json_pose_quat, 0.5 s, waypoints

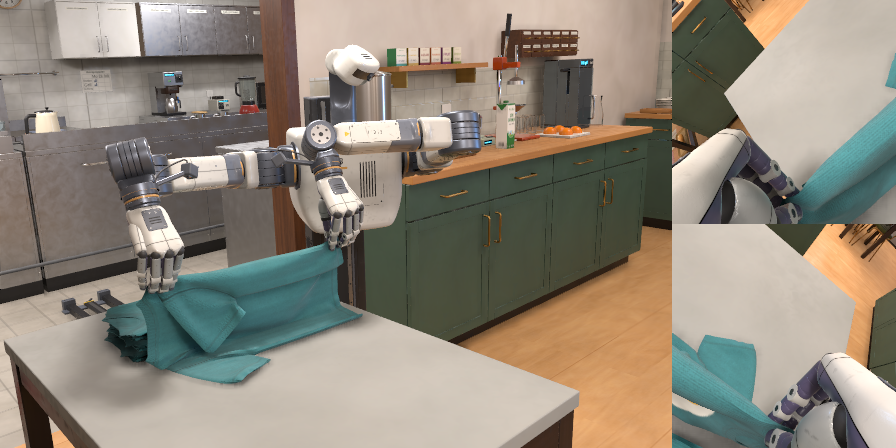R 614 -484 960, -20 -8 -98, 90 39 -22, 0, tips 15 32 124, 21 46 124, 4 47 125, -12 47 122, -28 49 109. L 473 -146 957, -13 -3 -99, -96 -25 14, 0, tips 15 -33 123, 21 -47 125, 4 -43 123, -12 -47 121, -28 -49 109. Base. Camera 1698 -448 1313, -94 24 -24, 25 97 -4
{"right": {"position": [0.614, -0.484, 0.960], "rotation": [0.061, -0.546, -0.831, 0.091], "gripper": 0.000, "thumb": [0.015, 0.032, 0.124], "index": [0.021, 0.046, 0.124], "middle": [0.004, 0.047, 0.125], "ring": [-0.012, 0.047, 0.122], "little": [-0.028, 0.049, 0.109]}, "left": {"position": [0.473, -0.146, 0.957], "rotation": [0.054, 0.788, -0.612, -0.043], "gripper": 0.000, "thumb": [0.015, -0.033, 0.123], "index": [0.021, -0.047, 0.125], "middle": [0.004, -0.043, 0.123], "ring": [-0.012, -0.047, 0.121], "little": [-0.028, -0.049, 0.109]}, "base": [0.000, 0.000, 0.000]}

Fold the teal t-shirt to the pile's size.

{"right": {"position": [0.625, -0.477, 0.942], "rotation": [0.073, -0.546, -0.827, 0.114], "thumb": [0.021, 0.073, 0.102], "index": [0.017, 0.025, 0.113], "middle": [0.006, 0.035, 0.118]}, "left": {"position": [0.479, -0.143, 0.932], "rotation": [0.060, 0.787, -0.612, -0.045], "thumb": [0.020, -0.073, 0.102], "index": [0.018, -0.024, 0.112], "middle": [0.005, -0.036, 0.119]}}
